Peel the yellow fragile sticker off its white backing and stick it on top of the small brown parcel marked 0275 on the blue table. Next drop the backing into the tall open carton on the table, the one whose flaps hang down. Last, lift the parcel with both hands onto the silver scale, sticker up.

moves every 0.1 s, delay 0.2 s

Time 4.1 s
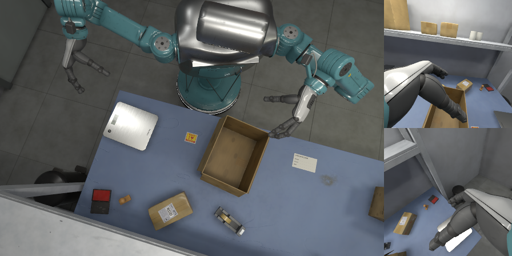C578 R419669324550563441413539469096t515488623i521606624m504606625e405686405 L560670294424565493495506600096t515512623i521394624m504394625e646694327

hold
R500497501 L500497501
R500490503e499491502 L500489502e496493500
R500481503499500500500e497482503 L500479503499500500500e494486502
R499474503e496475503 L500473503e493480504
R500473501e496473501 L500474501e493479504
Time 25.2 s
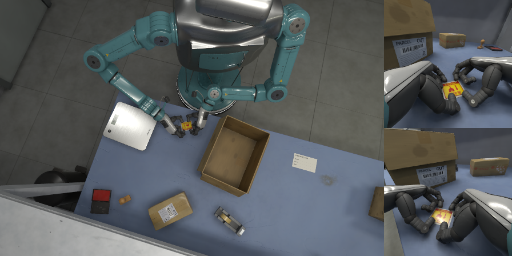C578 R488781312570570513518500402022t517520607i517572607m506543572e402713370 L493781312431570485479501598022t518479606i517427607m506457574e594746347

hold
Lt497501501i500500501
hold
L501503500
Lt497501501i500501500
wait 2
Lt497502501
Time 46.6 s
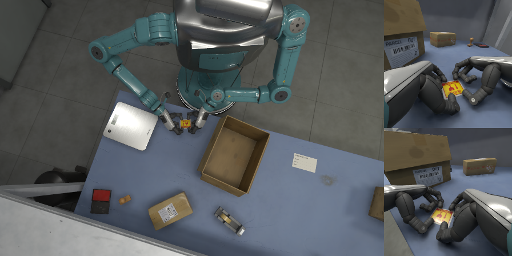C578 R487781315572569505507499400022t517521607i517572607m506543569e404718383 L492781315429570496495501600022t517479606i517428607m506456570e598744344

hold
R500499500m500501499
hold
R500499500
hold
R500499500
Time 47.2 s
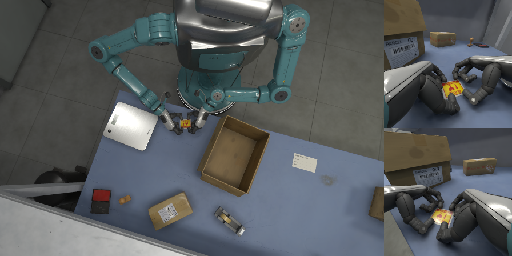C578 R487781315572569505507499400022t517521607i517572608m506544568e404718383 L492781315429570496495501600022t517479606i517428607m506456570e598744344

Rt499502499i500497499
R500499500
hold
hold
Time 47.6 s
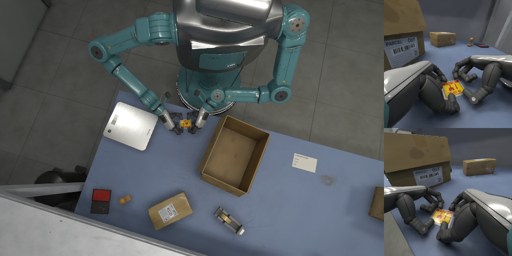C578 R487780315572569505507499400022t517521607i517572607m506544568e404718383 L492781315429570496495501600022t517479606i517428607m506456570e598744344

R500500500
hold
R500499500
hold
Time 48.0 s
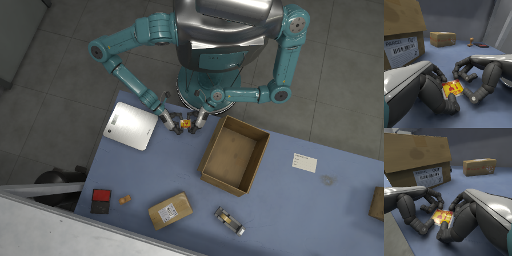C578 R487780315572569505507499400021t517521606i517571607m506544568e404718383 L492781315429570496495501600022t517479606i517428607m506456570e598744344

hold
R500500500t500501500i500497500
L501503500
Rt501501500
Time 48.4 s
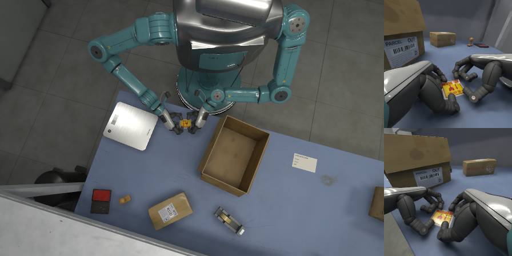C578 R487780315572569505507499400019t516523606i517570607m506544568e404717383 L492781316429570496495501600022t517479606i517428607m506456570e598744344

R500500500i501497500
Ri500497500
Rt500501500
hold
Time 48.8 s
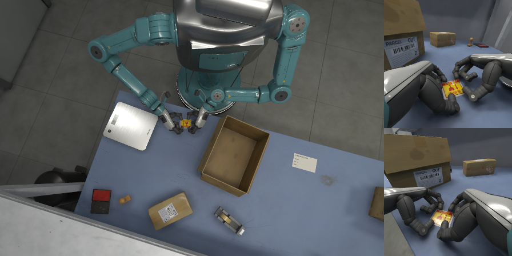C578 R487780315572569505507499400017t517524606i517568607m506544568e404717383 L492781316429570496495501600022t517479606i517428607m506456570e598744344

Rt500502500i500498499
R500500500
Ri500497499
hold
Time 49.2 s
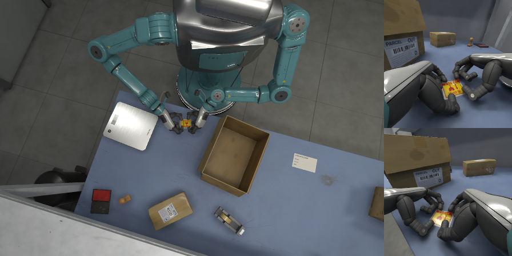C578 R487779315572569505507499400015t517525606i517567607m506544568e404717383 L492781316429570496495501600022t517479606i517428607m506456570e598744344

R500500500t500501500
Ri500498500
hold
R500500500t500501500i500498500
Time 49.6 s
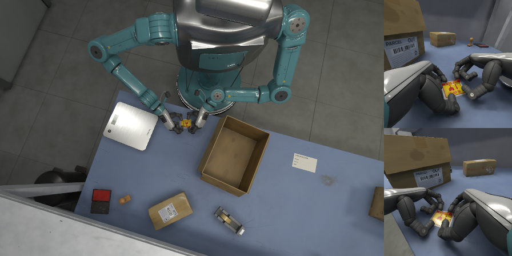C578 R487779315572569505507499400013t517526606i518565607m506544568e404717383 L492781316429570496495501600022t517479606i517428607m506456570e598744344

hold
hold
Rt501501500i500498500
R500500500
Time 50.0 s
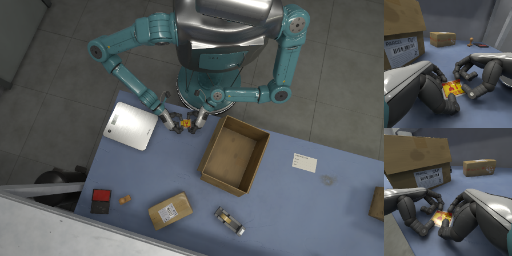C578 R487779315572569505507499400011t517528606i518564607m506544568e404717383 L492781316429570496495501600022t517479606i517428607m506456570e598744344

hold
Rt500501500
R500500499t500501500i500499501
Rt500501500
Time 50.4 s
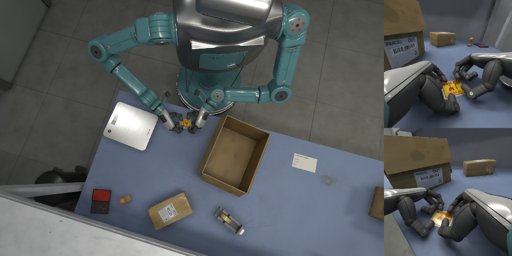C578 R487779315572569505507499400009t518529606i518562607m506544568e404717383 L492781316429570496495501600022t517479606i517428607m506456570e598744344

Rt500501500i500498500
R500500500t500502500
Ri500501500m500499506
hold
